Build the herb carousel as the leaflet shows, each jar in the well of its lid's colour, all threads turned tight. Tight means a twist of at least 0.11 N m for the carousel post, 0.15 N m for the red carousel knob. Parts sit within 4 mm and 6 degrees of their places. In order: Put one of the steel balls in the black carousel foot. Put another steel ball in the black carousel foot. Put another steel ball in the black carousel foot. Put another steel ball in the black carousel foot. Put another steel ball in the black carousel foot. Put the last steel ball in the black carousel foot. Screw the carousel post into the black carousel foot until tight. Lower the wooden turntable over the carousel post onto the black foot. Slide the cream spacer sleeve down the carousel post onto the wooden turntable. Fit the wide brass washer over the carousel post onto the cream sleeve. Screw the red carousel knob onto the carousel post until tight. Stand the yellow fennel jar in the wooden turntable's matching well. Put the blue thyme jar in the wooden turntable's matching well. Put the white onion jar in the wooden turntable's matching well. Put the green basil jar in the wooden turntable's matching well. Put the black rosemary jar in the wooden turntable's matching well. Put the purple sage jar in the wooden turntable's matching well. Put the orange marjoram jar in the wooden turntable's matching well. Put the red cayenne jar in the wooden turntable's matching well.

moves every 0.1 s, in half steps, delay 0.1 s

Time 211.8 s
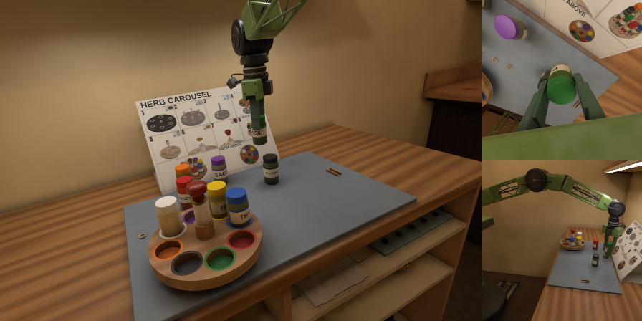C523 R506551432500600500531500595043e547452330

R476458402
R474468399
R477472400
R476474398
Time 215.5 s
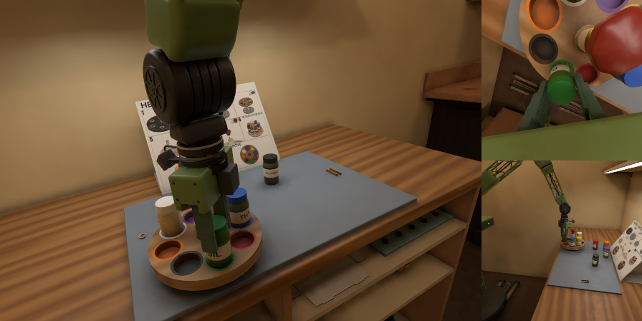C523 R483569333500600500531500595043e520406287

R500506500
R500504500
hold
hold
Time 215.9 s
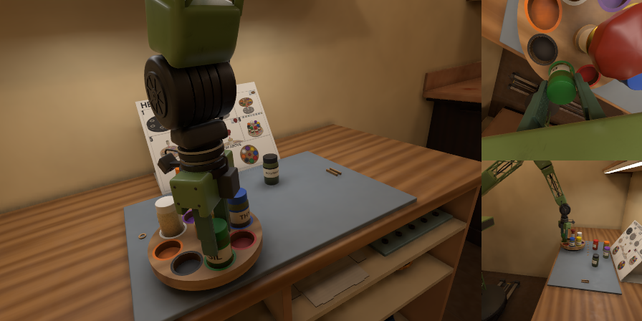C523 R483570333500600500531500595043e519407287

hold
R500500500500500500510
R500500500500500500509
hold
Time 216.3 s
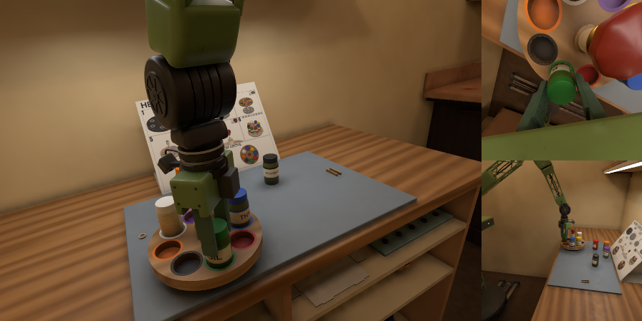C523 R483570333500600500531500595049e519407287

hold
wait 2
R500484500
R500466500
R501436502
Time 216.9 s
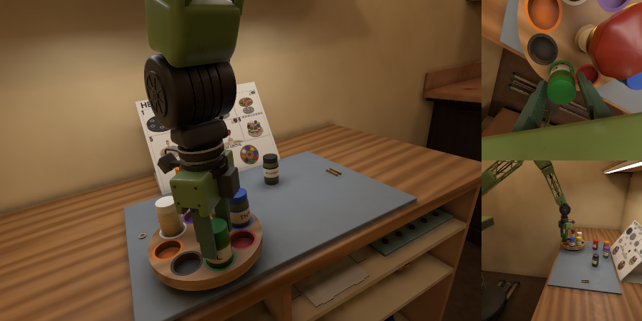C523 R482569333500600500531500595052e520406287

R502416508
R511420526
R519442551
R526476578
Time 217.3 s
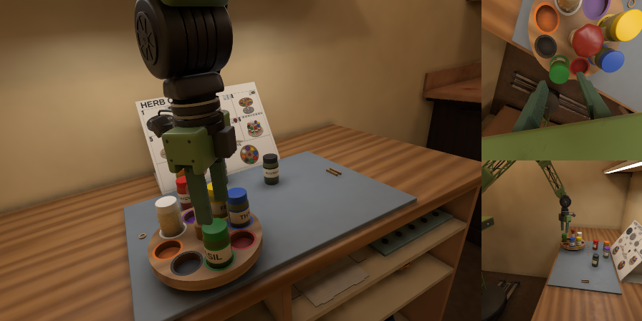C523 R484552336500600500531500595052e527396283

R532502593500500500503
R534516599500500500503
R537520599
R536520598
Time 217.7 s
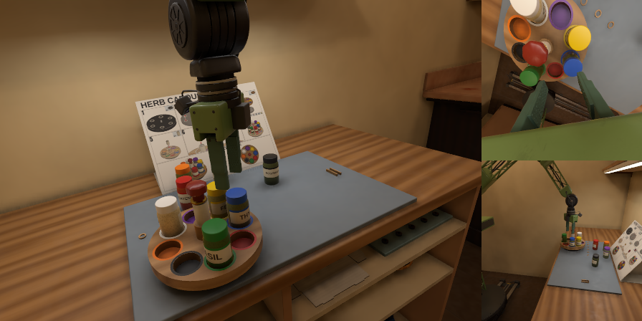C523 R490552354500600499531501595055e532401291

R536520598
R534520599
R537520599
R534520599
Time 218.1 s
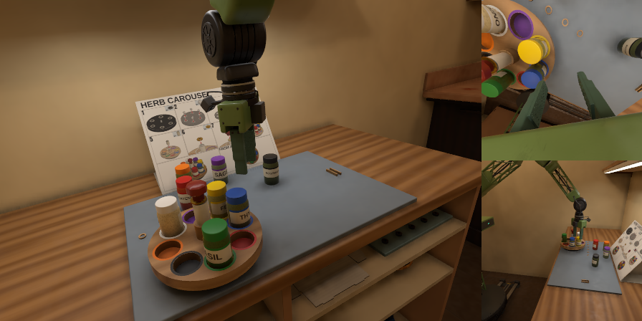C523 R497556375500600499531501595055e538412303

R536522598503500501503
R536520598503500501503
R536518598
R535520596
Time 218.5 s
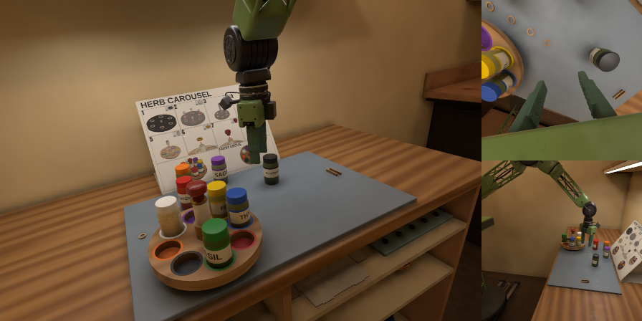C523 R505560396500600500531500595058e543425315

R530520589
R524514567
R516508542
R507502519
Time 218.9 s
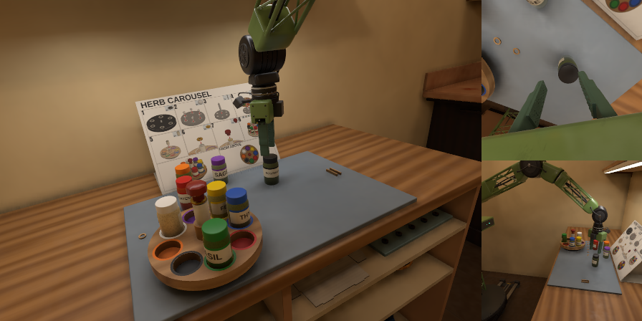C523 R511564415500600500531500595058e548438325

R501502506
hold
hold
R500512500
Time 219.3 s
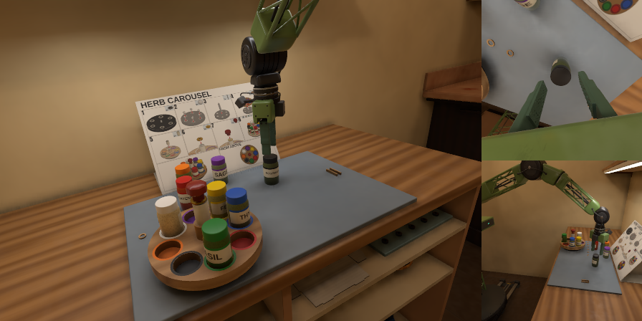C523 R512565417500600500531500595058e549441326

R501526497
R500546496
R500556496
R501550497
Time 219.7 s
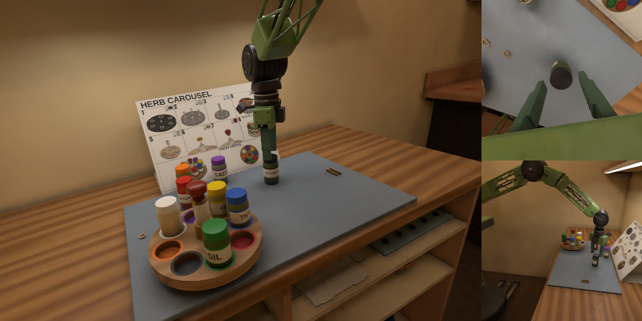C523 R512570417500600500531500595058e548443327

R502534499
R502516499
hold
hold
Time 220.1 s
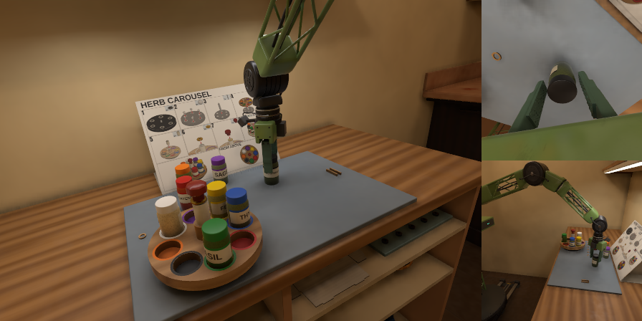C523 R512578416500600500531500595058e548448328

hold
R498500501499500498480
hold
R500500500
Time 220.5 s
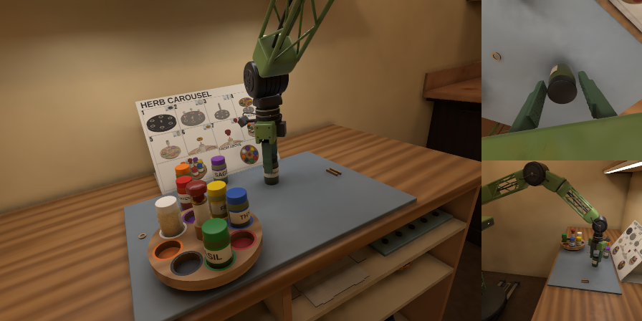C523 R512578416500600500531500595058e548448328

hold
hold
hold
R500496500500500500494
R500484500
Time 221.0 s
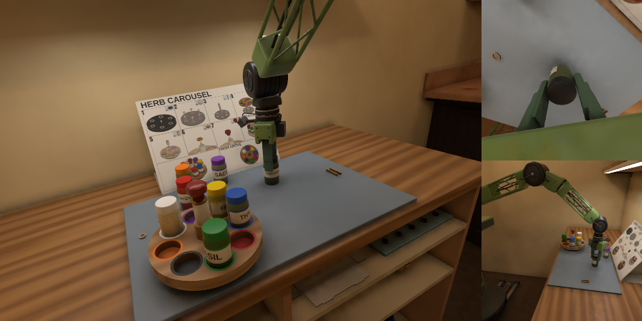C523 R512578416500600500531500595043e547448328

R499466498501500502500
R493440488
R486424473
R473428448
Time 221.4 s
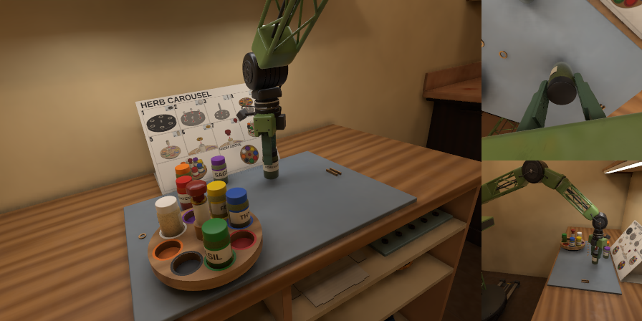C523 R512571416500600500531500595043e548443326

R463444427
R454452416
R455454413
R455454413
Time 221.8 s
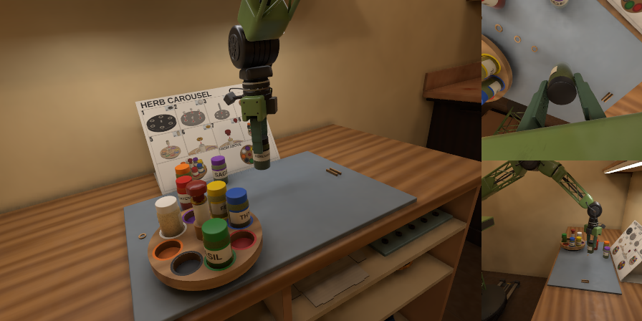C523 R504558401500600501531499595043e544426316

R455454413
R455454413
R455456413
R455456413
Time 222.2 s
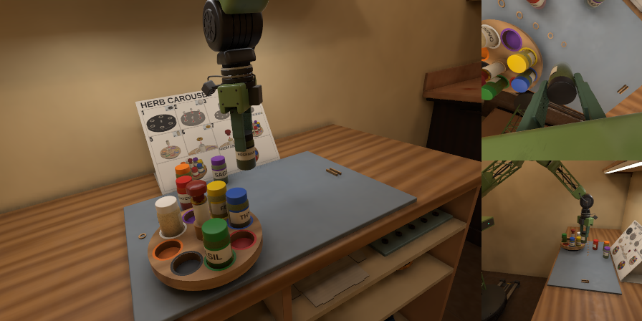C523 R495548382500600501531499595043e538411304

R453454414
R455454413
R455456413497498499500
R455456413
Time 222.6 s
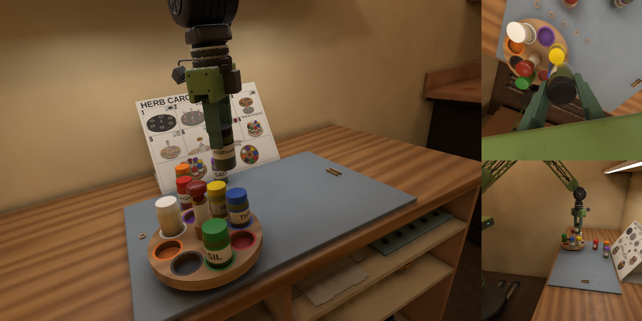C523 R485538364500600501531499595043e533399290

R455458413
R455468413
R454486416
R462520429
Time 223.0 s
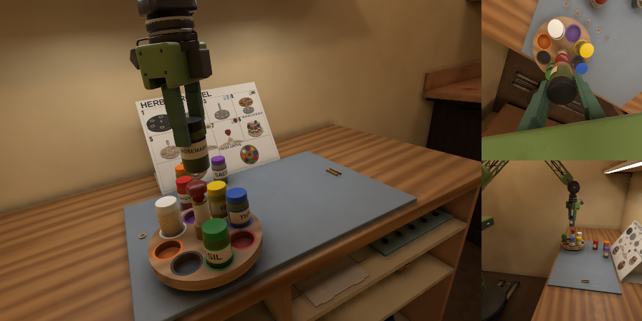C523 R475530344500600500530500595043e529390277

R470548446
R482568466
R491574482
R499576494
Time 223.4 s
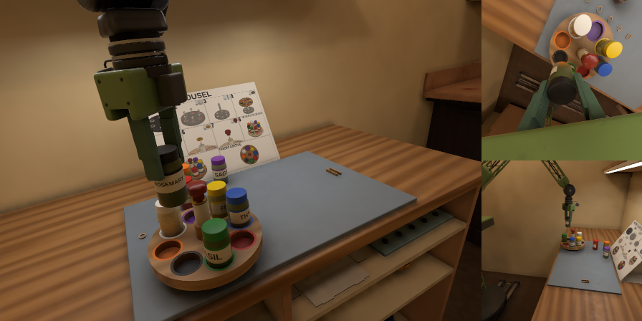C523 R469539332500600500530500595043e522391273

R499574498
R500574500
R500570500
R500558500
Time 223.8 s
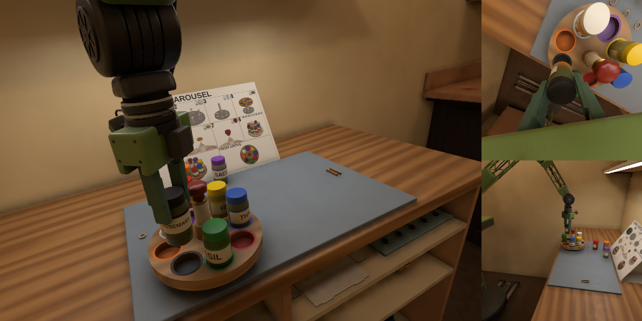C523 R469555331500600500530500595043e516401279

R500540500
R500520500
hold
hold
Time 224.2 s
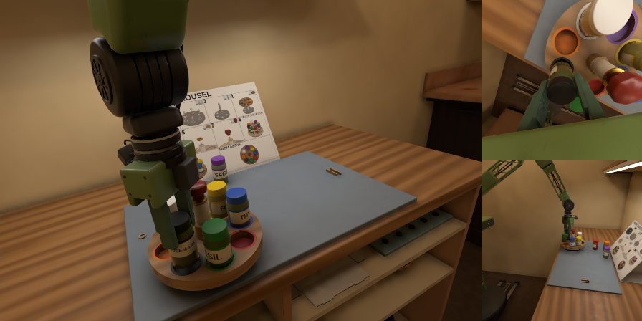C523 R468565331500600500530500595043e513407282

hold
R500500500
R500504500
R500506500
R498508501
